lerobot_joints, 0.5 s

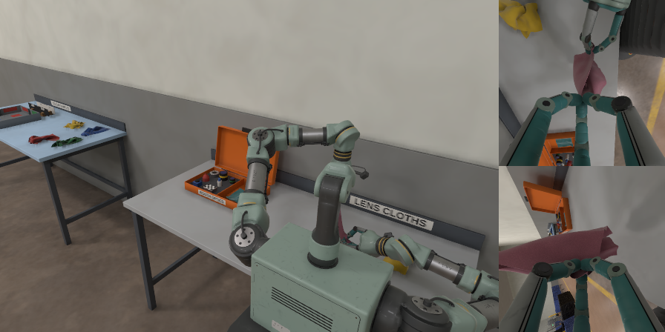R joints 73 34 -83 126 -143 42 51, 448 82 201, 29 86 -43, -59 -20 -78, 0, tips 0 -9 144, 6 2 143, -7 4 143. L joints 123 31 -100 93 -101 117 -135, 482 152 347, 0 -1 -100, -92 -39 1, 0, tips 0 10 144, 6 -4 143, -5 -3 142. Torso joints 369. Base. Camera -547 -220 966, 72 54 -43, 60 -80 1
{"right_j1.pos": 73.0, "right_j2.pos": 34.1, "right_j3.pos": -83.2, "right_j4.pos": 125.7, "right_j5.pos": -143.3, "right_j6.pos": 42.1, "right_j7.pos": 51.2, "right_grip.pos": 0, "right_thumb_x.pos": 0.0, "right_thumb_y.pos": -8.9, "right_thumb_z.pos": 143.7, "right_index_x.pos": 6.5, "right_index_y.pos": 1.9, "right_index_z.pos": 143.0, "right_middle_x.pos": -6.8, "right_middle_y.pos": 3.6, "right_middle_z.pos": 143.1, "left_j1.pos": 122.6, "left_j2.pos": 31.3, "left_j3.pos": -100.4, "left_j4.pos": 93.2, "left_j5.pos": -100.9, "left_j6.pos": 116.7, "left_j7.pos": -135.4, "left_grip.pos": 0, "left_thumb_x.pos": 0.0, "left_thumb_y.pos": 9.9, "left_thumb_z.pos": 144.0, "left_index_x.pos": 5.9, "left_index_y.pos": -4.5, "left_index_z.pos": 142.8, "left_middle_x.pos": -4.6, "left_middle_y.pos": -3.2, "left_middle_z.pos": 142.4, "t1.pos": 369.0, "forward.pos": 0.0, "left.pos": 0.0, "turn_left.pos": 0.0}

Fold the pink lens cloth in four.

{"right_j1.pos": 84.1, "right_j2.pos": 36.3, "right_j3.pos": -85.8, "right_j4.pos": 127.2, "right_j5.pos": -130.2, "right_j6.pos": 45.9, "right_j7.pos": 47.0, "right_grip.pos": 0, "right_thumb_x.pos": 0.0, "right_thumb_y.pos": 0.2, "right_thumb_z.pos": 138.3, "right_index_x.pos": -7.6, "right_index_y.pos": -4.6, "right_index_z.pos": 133.9, "right_middle_x.pos": 6.7, "right_middle_y.pos": -4.0, "right_middle_z.pos": 134.3, "left_j1.pos": 118.8, "left_j2.pos": 35.4, "left_j3.pos": -97.9, "left_j4.pos": 91.4, "left_j5.pos": -97.8, "left_j6.pos": 114.2, "left_j7.pos": -135.1, "left_grip.pos": 0, "left_thumb_x.pos": 0.0, "left_thumb_y.pos": -1.1, "left_thumb_z.pos": 137.9, "left_index_x.pos": -6.3, "left_index_y.pos": 3.4, "left_index_z.pos": 133.9, "left_middle_x.pos": 7.1, "left_middle_y.pos": 3.5, "left_middle_z.pos": 134.4, "t1.pos": 368.9, "forward.pos": 0.0, "left.pos": -0.2, "turn_left.pos": 0.0}
